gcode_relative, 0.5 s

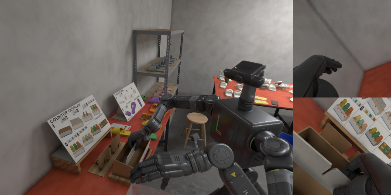R 522 -243 131, 9 -5 -99, 92 -37 10, 0, tips 15 33 126, 21 47 120, 5 48 120, -10 41 65, -22 39 60. L 531 255 425, 57 -6 -82, -82 9 -57, 96, tips 15 12 123, 21 -106 124, 4 -106 125, -13 -107 122, -28 -104 102. Base. Camera 619 619 867, -19 -90 -40, -98 20 2

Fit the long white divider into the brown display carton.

T1 G91 G1 X3.2 Y-2.0 Z-11.1 A0.8 B1.4 C0.0 S0.0
